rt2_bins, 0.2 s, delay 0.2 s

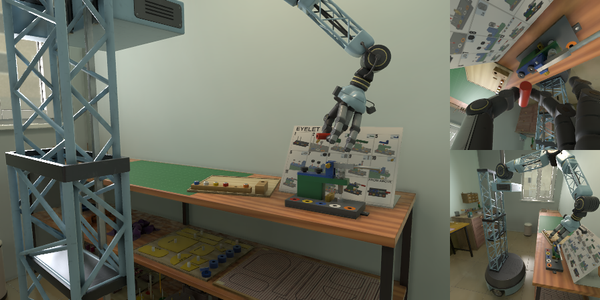R 650 -310 248, -21 44 -87, -68 -71 -19, 13, tips 0 -20 175, 30 94 177, 0 17 177, -30 94 176. Base. Camera -396 -732 332, 76 64 -12, 65 -76 -1

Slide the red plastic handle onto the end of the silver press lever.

0 127 84 120 132 119 94 255 128 128 128 128 128 128 128 128 128 128 128 128 128 128 128
